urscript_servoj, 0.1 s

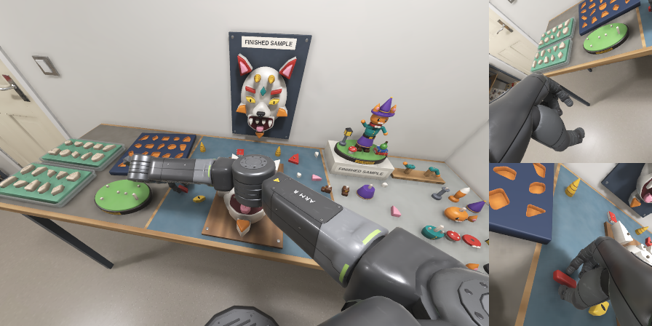R joints 78 -10 -89 50 41 -95 107, 580 40 20, 0 0 -100, 69 -73 0, 10, tips 15 29 124, 15 64 126, 6 44 74, -10 41 66, -22 40 59. L joints 86 118 -65 137 93 -67 23, 274 419 224, 0 0 -100, -100 0 0, 24, tips 15 -20 124, 15 -74 125, 6 -44 74, -10 -40 66, -21 -39 59. Torso joints 293. Base. Camera 90 -26 550, 69 -27 -68, -35 -94 2
servoj([1.3590, -0.1724, -1.5492, 0.8659, 0.7233, -1.6552, 1.8722]) # right
rq_move(228) # right
set_thumb([0.015, 0.029, 0.124]) # right
set_index([0.015, 0.064, 0.126]) # right
set_middle([0.006, 0.044, 0.074]) # right
set_ring([-0.010, 0.041, 0.066]) # right
set_little([-0.022, 0.040, 0.059]) # right
servoj([1.5033, 2.0536, -1.1279, 2.3871, 1.6206, -1.1682, 0.3994]) # left
rq_move(190) # left
set_thumb([0.015, -0.020, 0.124]) # left
set_index([0.015, -0.074, 0.125]) # left
set_middle([0.006, -0.044, 0.074]) # left
set_ring([-0.010, -0.040, 0.066]) # left
set_little([-0.021, -0.039, 0.059]) # left
set_torso([0.293])
set_base([0.000, 0.000, 0.0000])

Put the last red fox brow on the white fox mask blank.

servoj([1.3535, -0.1738, -1.5510, 0.8610, 0.7201, -1.6503, 1.8740]) # right
rq_move(229) # right
set_thumb([0.015, 0.030, 0.124]) # right
set_index([0.015, 0.063, 0.126]) # right
set_middle([0.006, 0.043, 0.074]) # right
set_ring([-0.010, 0.041, 0.065]) # right
set_little([-0.021, 0.040, 0.059]) # right
set_thumb([0.015, -0.019, 0.124]) # left
set_index([0.016, -0.074, 0.125]) # left
set_middle([0.006, -0.044, 0.075]) # left
set_ring([-0.010, -0.040, 0.065]) # left
